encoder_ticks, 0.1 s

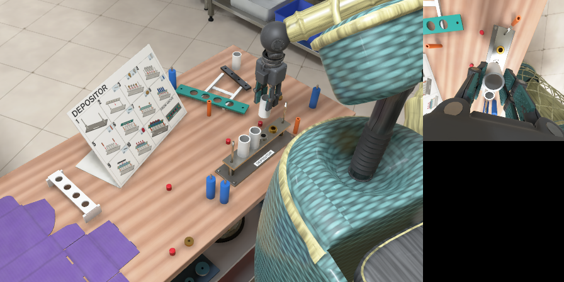R joints 134 43 45 127 -71 -63 -40, 581 -172 229, 1 0 -100, -96 -28 -1, 36. Torso joints 660. Base. Camera -257 457 1106, 62 -32 -72, -45 -90 2
3570,2533,2555,3489,1241,1330,1597,36,660,0,0,2048

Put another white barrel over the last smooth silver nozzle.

3553,2529,2538,3503,1208,1358,1602,0,660,0,0,2048
